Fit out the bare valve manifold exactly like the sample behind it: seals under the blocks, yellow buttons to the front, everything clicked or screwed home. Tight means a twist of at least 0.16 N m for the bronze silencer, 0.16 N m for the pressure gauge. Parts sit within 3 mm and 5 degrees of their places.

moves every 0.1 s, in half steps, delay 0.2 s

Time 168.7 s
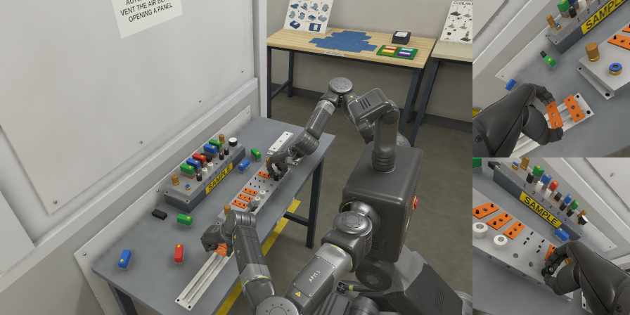C537 R528731530497600502417497556013t514535623i524563625m506562624r490543555l478542551e595663578 L472733440500600500585500447053t515488624i524419625m506419625r490459558l478459552e511686350

hold
hold
L503500499r500499499
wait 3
Rt502515494i498492497m500493497 L506482507
Rt500501500i500499500m500499500 L512468521
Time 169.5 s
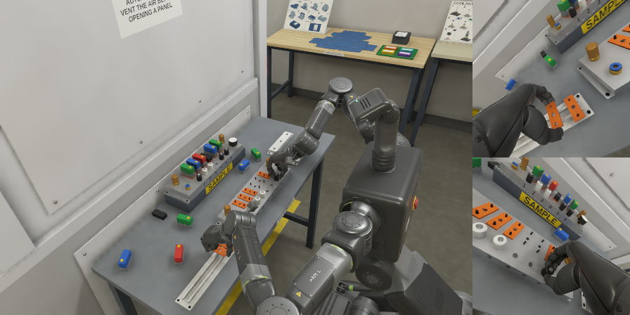C537 R528731530497600502417496556013t515535623i525563625m506562624r490543555l478542551e595663578 L472733440500600500585500447054t515488624i524419625m506419625r490458556l478458551e512686350

Rt500499500i500501500m500501500 L524460548
Rt500499500i500502500m500502500 L534460575e442488564
Rt500499500i500502500m500502500 L540460591
R504496502t500498500i500503500m500502500 L542458596
R504486502i500502500m500503500 L544462597
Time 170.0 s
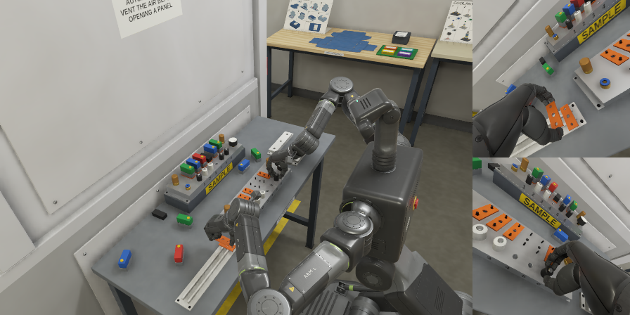C537 R527730530496600502417496556018t514532624i525564625m506564625r490543555l478542551e595662578 L476725451500600500585500447054t515488624i524419625m506419625r490458556l478458551e501684361

R504470502m500502500 L544464597
R508456506t501497500m500501500r500499502l500499501 L546474600e451478616
R515448516t501495500i499502500m500502500r500498506l501498505 L546486600
R528458539t501494500i499503500m500503500r500499504l500498504 L546496602
R542476563501500498500r500500505l501498506e585504526 L546502602
